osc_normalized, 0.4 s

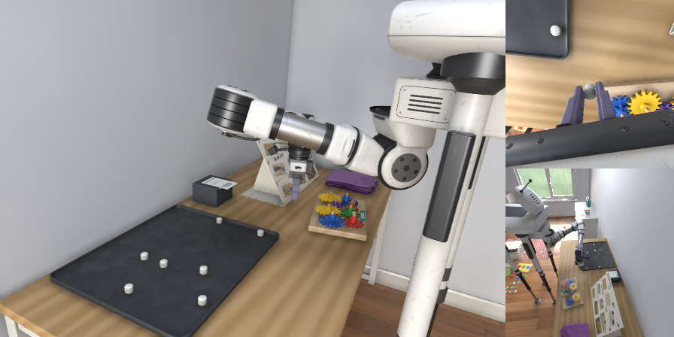R 549 -145 132, 0 1 -100, 49 -87 -1, 19. Base. Camera 59 761 553, 56 -77 -32, -80 -60 5

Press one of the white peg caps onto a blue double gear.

[-0.411, -0.539, -0.095, 0.000, 0.000, 0.000, 1.00, 0.000, 0.000, 0.000]
